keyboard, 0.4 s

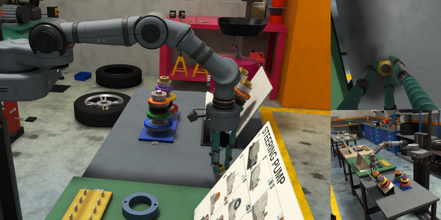R 180 575 968, 1 100 -1, -55 1 83, 35. Base. Camera 583, 1 38 93, 100 -2 0

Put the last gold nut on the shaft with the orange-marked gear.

> a41 r46 w67 q27 x9
